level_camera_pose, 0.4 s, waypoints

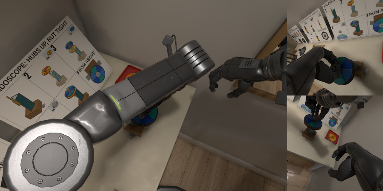R 233 449 267, 0 100 0, -83 0 56, 33, tips 15 23 124, 23 71 126, 6 70 125, -10 40 66, -22 39 60. L -4 485 233, 0 100 0, 97 0 24, 19, tips 16 -31 124, 24 -65 125, 6 -65 125, -10 -40 65, -22 -39 59. Base. Camera 691, -1 87 49, 100 1 0
R558612317500600500417500556033t500500500i500500500m500500500r500500500l500500500 L499621308500600500597500524019t500500500i500500500m500500500r500500500l500500500 B500500500

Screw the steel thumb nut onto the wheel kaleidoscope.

Rr500499499 L499621308500600500589500455003t501492498i499504499m500506498r500500496l501499496
